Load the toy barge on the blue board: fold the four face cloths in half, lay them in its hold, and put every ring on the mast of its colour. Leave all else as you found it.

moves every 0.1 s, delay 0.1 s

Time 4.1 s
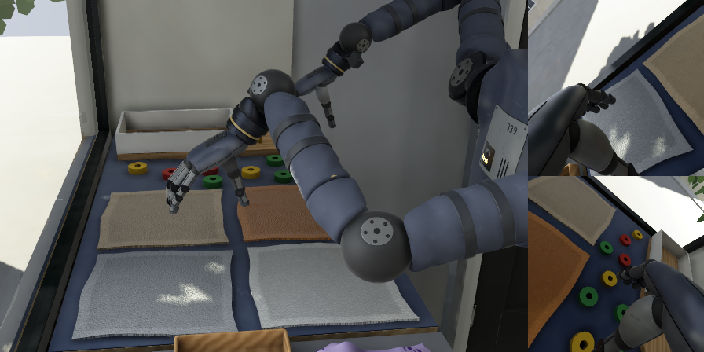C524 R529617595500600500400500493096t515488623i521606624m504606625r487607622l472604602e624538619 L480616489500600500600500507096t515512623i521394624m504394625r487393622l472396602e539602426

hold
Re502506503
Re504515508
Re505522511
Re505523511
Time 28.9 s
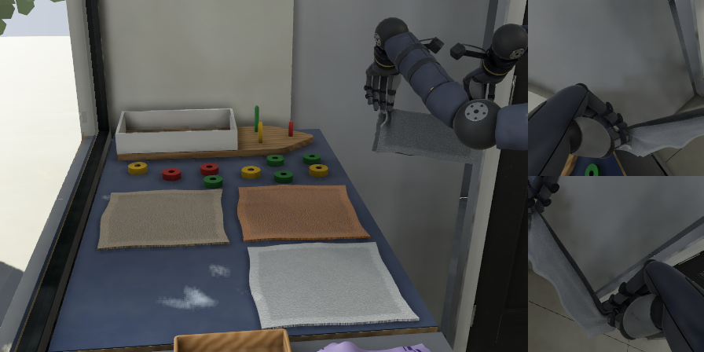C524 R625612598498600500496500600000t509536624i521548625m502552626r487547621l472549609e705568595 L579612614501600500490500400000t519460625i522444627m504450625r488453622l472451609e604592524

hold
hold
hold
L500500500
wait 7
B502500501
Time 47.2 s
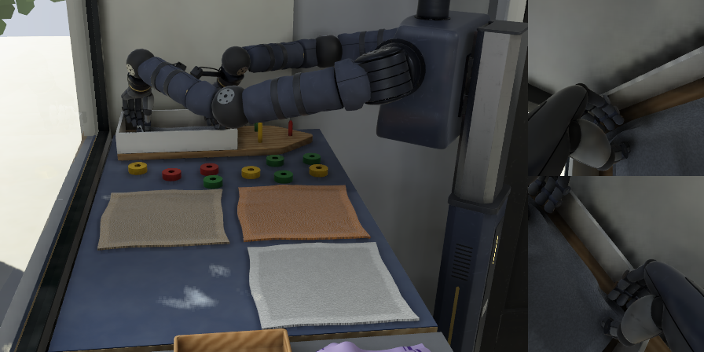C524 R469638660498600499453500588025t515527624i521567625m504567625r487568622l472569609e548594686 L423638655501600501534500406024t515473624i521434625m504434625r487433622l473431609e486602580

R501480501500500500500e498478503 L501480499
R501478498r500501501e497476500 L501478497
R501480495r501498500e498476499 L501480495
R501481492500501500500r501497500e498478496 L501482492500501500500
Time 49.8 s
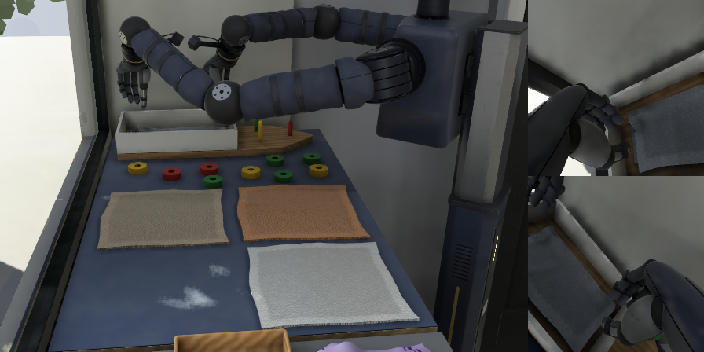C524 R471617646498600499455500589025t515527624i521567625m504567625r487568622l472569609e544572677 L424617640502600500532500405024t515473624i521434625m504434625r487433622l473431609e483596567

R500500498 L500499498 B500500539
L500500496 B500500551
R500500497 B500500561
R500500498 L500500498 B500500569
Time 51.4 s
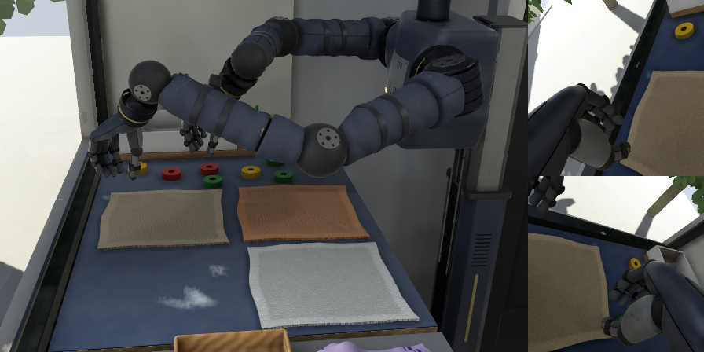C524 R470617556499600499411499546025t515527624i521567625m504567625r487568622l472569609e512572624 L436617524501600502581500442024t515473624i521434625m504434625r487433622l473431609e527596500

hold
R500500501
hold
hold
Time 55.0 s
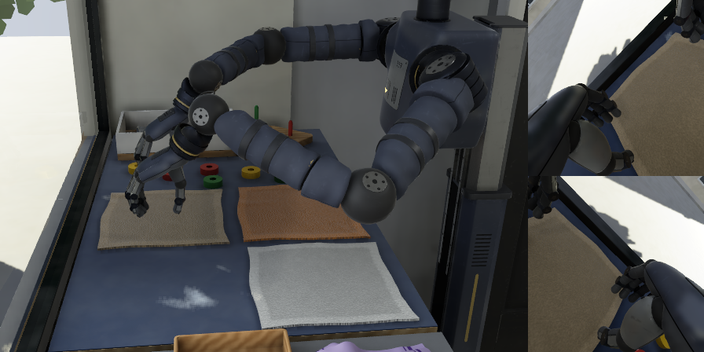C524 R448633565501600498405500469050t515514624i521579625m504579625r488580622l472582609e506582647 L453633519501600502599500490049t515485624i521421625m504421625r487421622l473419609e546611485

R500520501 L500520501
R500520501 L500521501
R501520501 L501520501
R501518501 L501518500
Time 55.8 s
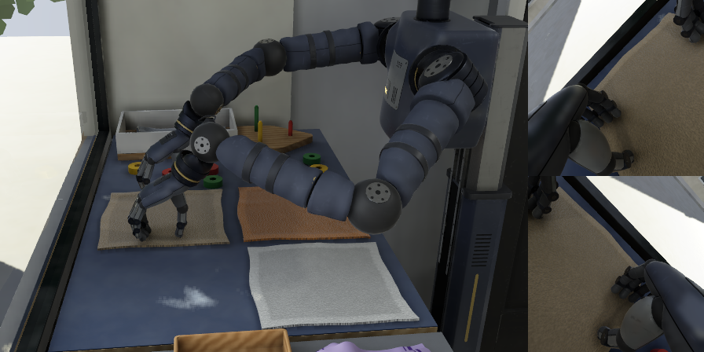C524 R448647566501600498405500469050t515514624i521579625m504579625r488580622l472582609e506590647 L453647519501600502599499490049t515485624i521421625m504421625r487421622l473419609e549616485

R500503500
hold
L500503500t501501500
Ri500501501m500501500
Rt500505500i500497501m500496500r500496500l500497500 Lt501494500i500504500m500504500r500505500l500504500
Ri500495500r500495500l500496500 Lt500495500i500505500l500505500
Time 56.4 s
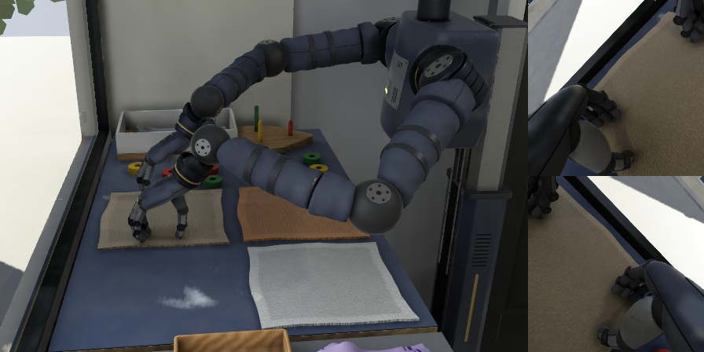C524 R448647566500600498405500469050t515514624i521579625m504579625r488580622l472582609e507590647 L453648519500600502599500490049t515485624i521421625m504421625r487421622l473419609e550617485

Rt500505500i500494500m500495500r500495500l500496500 Lt500495500i500505500m500505500r500506500l500505500
Rt500505500i500494500m500495500r500495500l500496500 Lt500496500i500505500m500504500r500506500l500505500
Ri500494500m500495500r500495500l500496500 Lt500496500i500505500m500505500r500506500l500505500
Rt500504500i500493500m500495500r500495500l500496500 Lt500495500i500506500r500506500l500505500
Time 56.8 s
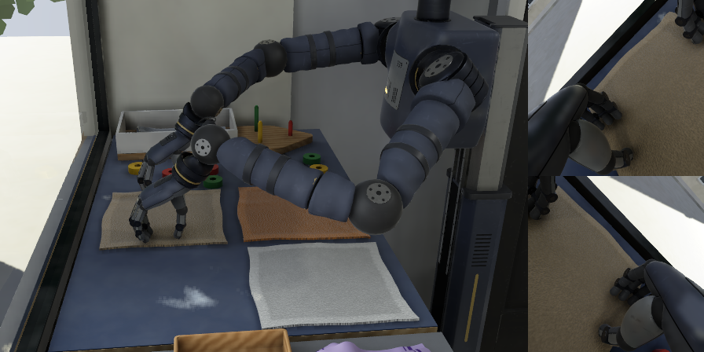C524 R448647565500600498405500469042t515518624i521574626m504575625r488574622l473577609e507590647 L453648519500600502599500490042t515482624i521425626m504425625r487428622l472425609e550617485

Rt500505500i500493500m500495500r500495500l500496500 Lt500495500i500506500m500505500r500506500l500505500
Rt500505500i500493499m500495500r500494500l500495500 Lt500494500i500506500m500505500r500506500l500505500
Rt500506500i500492499m500495500r500494500l500495500 Lt500494499i500507499m500505500r500506500l500505500
Rt500506500i500493500m500495500r500494500l500495500 Lt501494499i500507499m500505500r500506500l500505500
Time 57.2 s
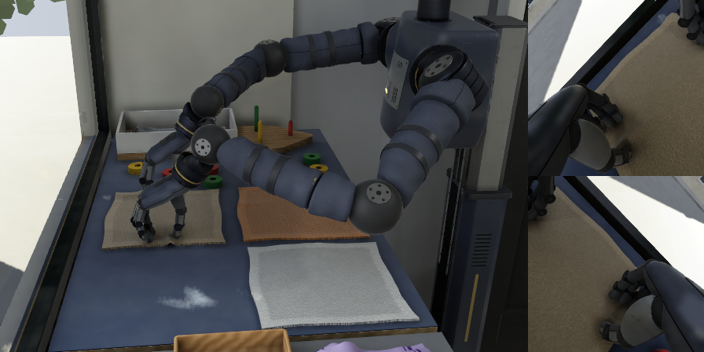C524 R448647565500600498405500469032t515521625i521568626m504569625r488567622l473571609e507590647 L453647519500600502599500490033t514478625i521430626m504430625r487436622l472432609e549617485

Rt500507500i500494500m500495500r500494500l500495500 Lt501494500i500507500m500505500r500506500l500505500
Rt500507499i500493499m500495500r500494500l500495500 Li500505500m500505500r500506500l500505500
R500503501t500508499i500492499m500495500r500494500l500494500 Lt500495500i500506500m500505500r500506499l500505500
Ri500493500m500495500r500494500l500494500 Lt500494500i500507500m500505500r500506499l500505500
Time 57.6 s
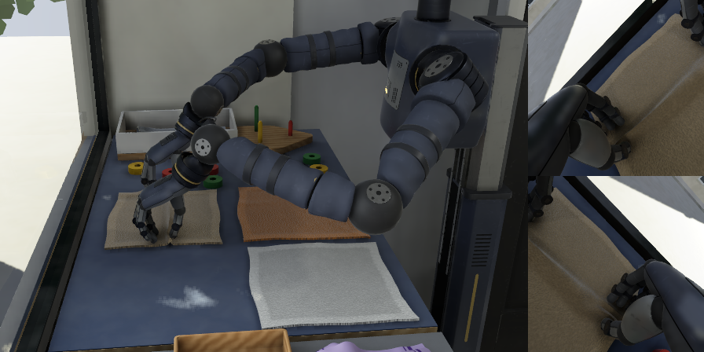C524 R449647565500600498405500469023t515526625i521562626m504564625r488560622l473565609e507590647 L453647519500600502599500490023t515474625i521436626m504434625r487443622l472437609e549617485

Rt500505500i500494500m500495500r500494500l500494500 Lt500493500i500507500m500506500r500506500l500505500
Rt500505500i500492499m500495500r500494500l500494500 Lt500493500i500509499m500506500r500505500l500505500
Rt500505500i500491498m500494500r500494499l500494500 L501503499t500492499i499510498m500506499l501506500
Rt500507499m500494499r500495499l500494500 Lt500492499i499509498m500506499l501506500
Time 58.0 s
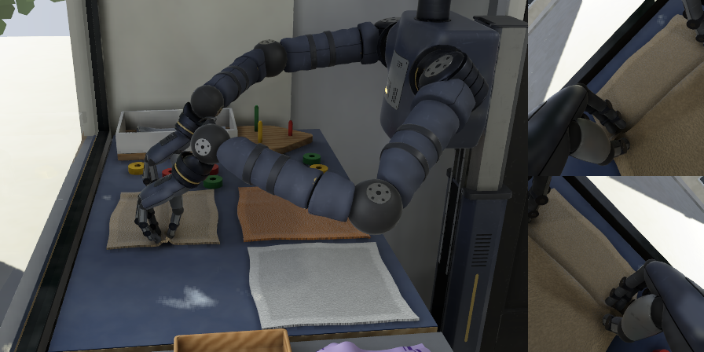C524 R448647565500600498405499469010t515532625i522556627m504558626r487552622l473557610e507590647 L453647520500600502599500490012t515468625i522442627m504440626r487451622l472445609e549617485

Rt500508499i499497499m500494499l500494500 Lt500492499i500508498m500506499
Rt500503499m500494499 Lt500497499i500503499m500505500r500501500l500503500
Rm500494499 Lm500506500
Rm500493499 Li499502499m500506499
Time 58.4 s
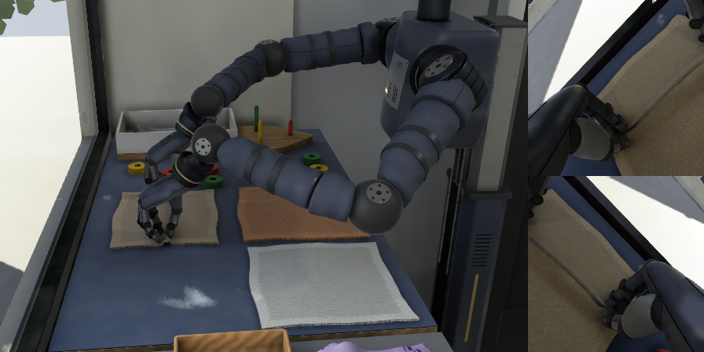C524 R449647565500600498405499469006t515533625i522554626m504554626r487547621l472550610e507590647 L453647520500600502599500490005t515466626i522447626m504445626r487452621l473450609e549617485

Rt501516496i499492497m500497498 Lt501489497i499505498m500502498
Rt503527491i499486494m500495496 Lt502478493i499511496m501504497
Rt504535485i498482492m501493495 Lt503468487i498516493m501507496
Lt504466485i498518492m501509496
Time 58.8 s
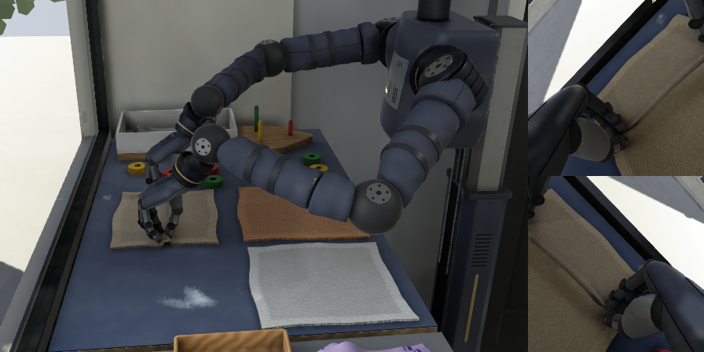C524 R449647565500600498405500469003t515534625i522553626m504552626r487547621l473549610e507590647 L454647520500600502599500490003t515464625i521447626m504447626r487453621l472451609e549617485

hold
L499503498500500500500
Rm500490495
L500503500
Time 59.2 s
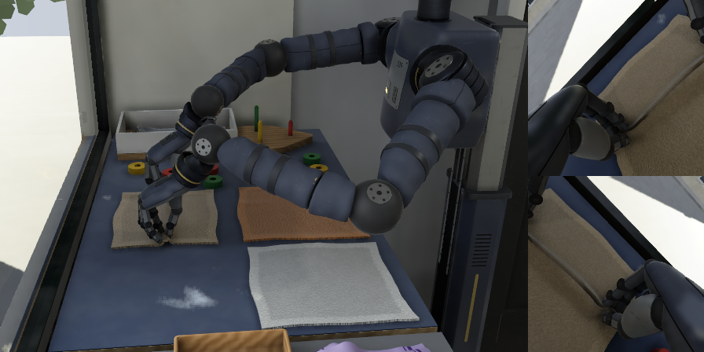C524 R449647566500600498405500469003t516534625i526551626m505553626r487547621l473549610e507590647 L453647519500600502599500490001t517463625i524447626m504447626r487453621l472451609e550617485

hold
hold
R500501500e500496500 L500501500e500496499
R500496500e500491500 L500496500e500491499
R500489500e500486500 L500489500e500485499
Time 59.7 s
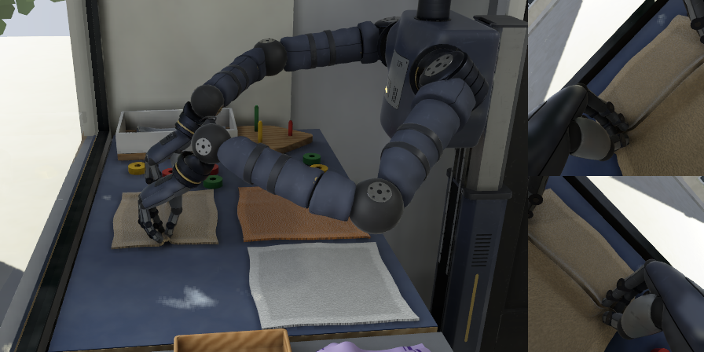C524 R449647566500600498405500469003t516534625i526551626m505553626r487547621l473549610e506590647 L454647519500600502599500490001t517463625i524447626m504447626r487453621l472451609e550616485

R500480500t503533485e500481500 L500480500e500480500
R500473500e500476500 L501472500e499476500
R500472501i493484493e500474500 L501471501e499476500
R500475501e500476501 L500475500e499477500
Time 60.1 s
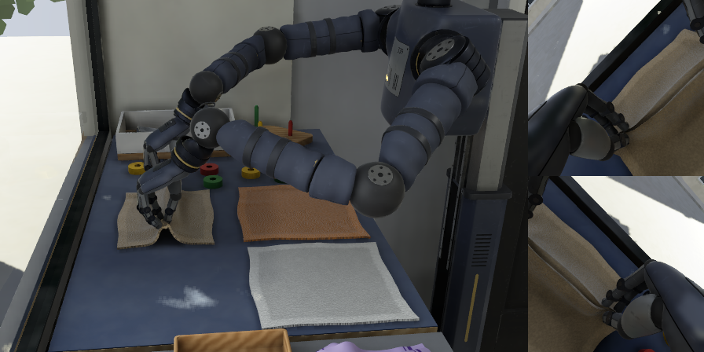C524 R448638565501600498405500469002t516535625i526551626m505553626r487547621l473549610e506582647 L454638519500600502599500490001t517463625i524447626m504447626r487453621l472451609e550608485

R500478500e500478501 L499478500e499478500
R500480500e500479500 L500480500e500479500
R500479500e500479500 L500479500e500479500
R501479500e500480500 L501479500e500479500
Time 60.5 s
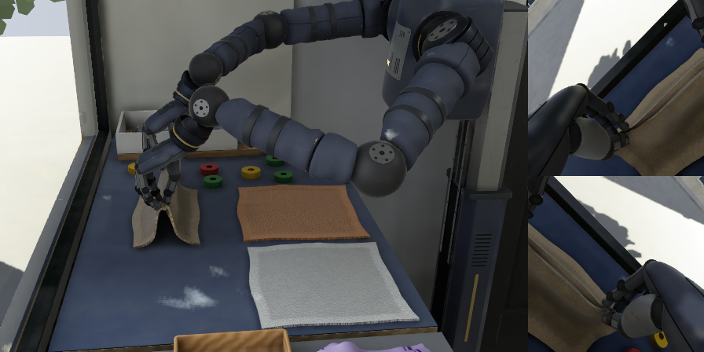C524 R448629565501600498405500469002t516534625i526551626m505553626r487547621l473549610e506572647 L453629519500600502599500490001t517463625i524447626m504447626r487453621l472451609e549599485

R501479501e500480500 L500479500e500479500
R500479501e500479500 L500480500e500479500
R499481500e500479500 L500481500e500479500
R500486500e501482499 L500486500e501481501
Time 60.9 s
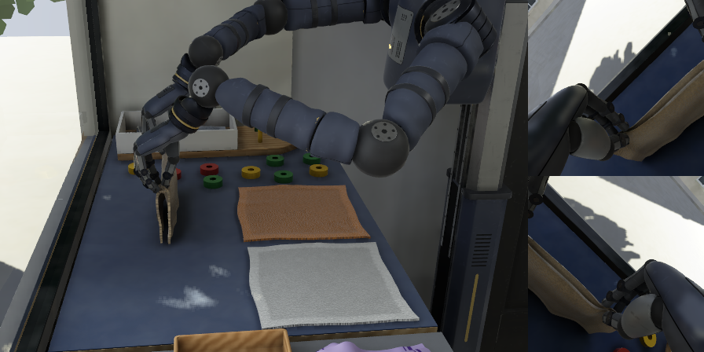C524 R449620566501600498405500469002t516534625i526551626m505553626r487547621l473549610e506563647 L453621519500600502599500490001t517463625i524447626m504447626r487453621l472451609e549590485

R501493500 L501493500
hold
R500501500
R499499500 L499499500
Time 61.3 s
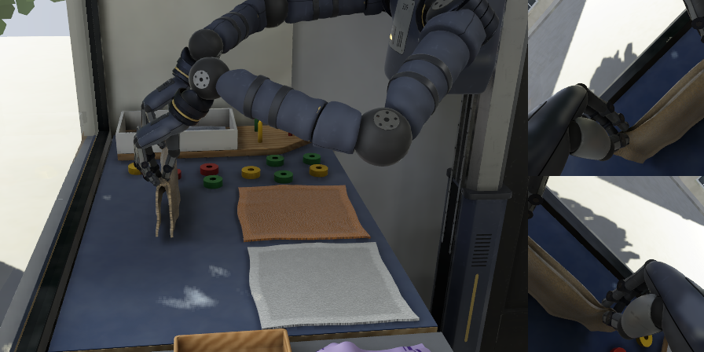C524 R449617566500600498405500469002t516534625i526551626m505553626r487547621l473549610e507559647 L454617519500600502599500490001t517463625i524447626m504447626r487453621l472451609e550585485

hold
hold
Rt503534485
hold
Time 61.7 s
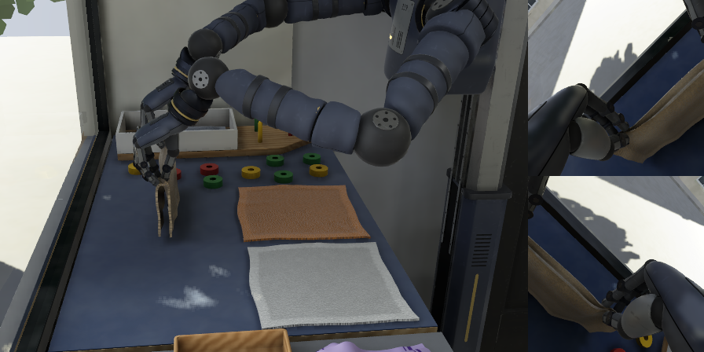C524 R448617565501600498405500469002t516534625i526551626m505553626r487547621l473549610e507559647 L453617519500600502599500490001t517463625i524447626m504447626r487453621l472451609e550585485

hold
hold
Rm500489495
hold
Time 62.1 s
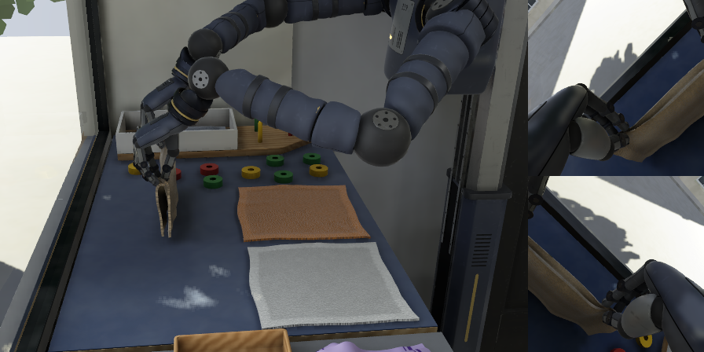C524 R448617565501600498405500469002t516535625i526551626m505553626r487547621l473549610e506559647 L453617519500600502599500490001t517463625i524447626m504447626r487453621l472451609e550585485

hold
Ri493483493
R502499500500501500500 L500499499500501500500
R504498499500503500500t503535485i494482492m501489495 L498498498500502500500
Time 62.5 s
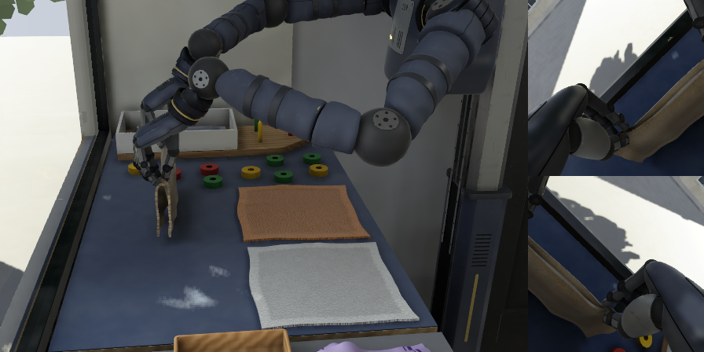C524 R448617565500600498405500469002t516534625i525551626m504552626r487547621l473549610e506559647 L453617519500600502599500490001t517463625i524447626m504447626r487453621l472451609e550585485

R508495499500506500500 L496495497500504500500
R512493497500509500500 L495493496500505500500
R516492496500511500500 L494491495500507500500
R518491494500512500500i498481491 L493491495500508500500
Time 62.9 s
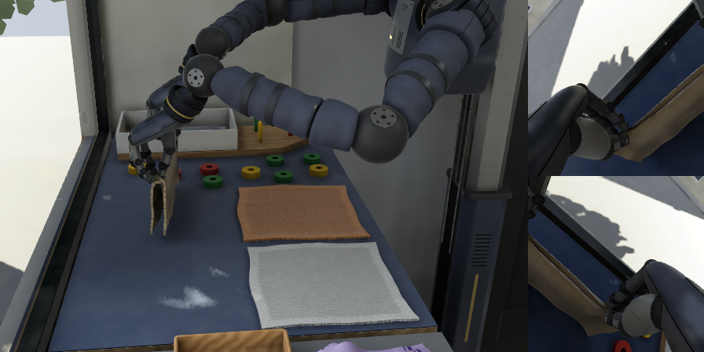C524 R452615565500600498403500477002t514535625i521551626m505552626r487547621l473549610e506558646 L452615518500600502599500485001t517463625i525447626m504447626r487453621l472451609e549584485

R519490493501513500500 L492490495500509500500
R519489492501514499500 L492489496500509500500
R519490491500514500500 L492490497500509500500
R519490490500514500500i496482492e504492483 L492490498500508500500
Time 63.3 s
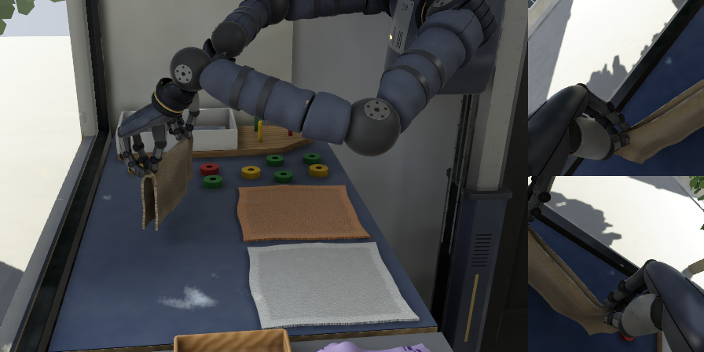C524 R460611561500600498400500499002t514535625i523551626m505553627r487547621l473549610e507556642 L448611516501600502596500471001t518463625i525447626m504447626r487453621l472451609e545581486

R519490489500514500500 L493490499500508500500
R518490489501514500500 L493489500500509500500
R518490488501514499500i498481491 L493489501500509501500
R517490487500513499500 L494490501500509500500
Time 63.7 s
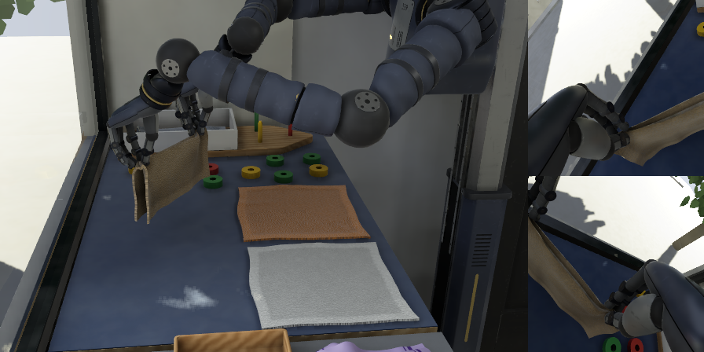C524 R468607556499600499402500519002t512535625i521551626m505553627r487547621l473549610e509553633 L445607516501600502591500459001t518463625i525447626m504447626r487453621l472451609e541578488

R516491487500513500500 L495491501500508500500
R515491488500512500500 L495491503500508500500
R513492489500510500500 L496492503500507500500
R509494492500508500500 L498494502500505500500
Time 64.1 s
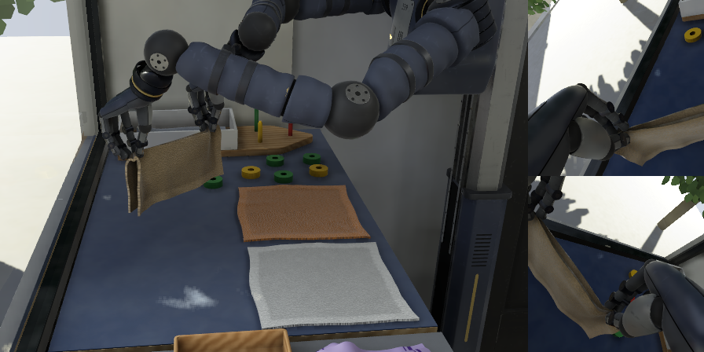C524 R474603551500600498407500537002t511535625i521551626m505554627r487547621l473549610e512552623 L443603517501600502585500448000t518463625i525447626m504448626r487453621l472451609e537575491

R505496495500505500500 L498496502
R502498498 L499498501
hold
hold
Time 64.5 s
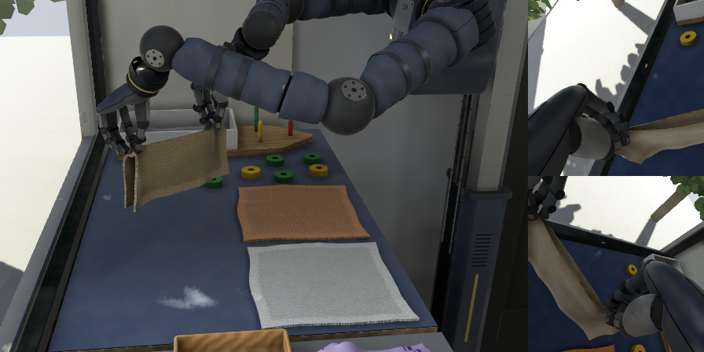C524 R476601548499600498409500543002t511535625i521551626m505554627r487547621l473549610e514552618 L442601517501600502584500445000t518463625i525447626m504448626r487453621l472451609e536574492

hold
hold
hold
hold
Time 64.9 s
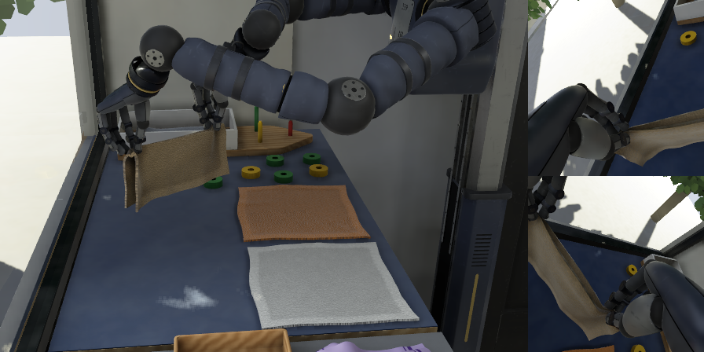C524 R476601548499600498409500542002t511535625i521551626m505554627r487547621l473549610e514552618 L442601517501600502584500445000t518463625i525447626m504448626r487453621l472451609e536574492

hold
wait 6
B500500496
B500500486
B500500472
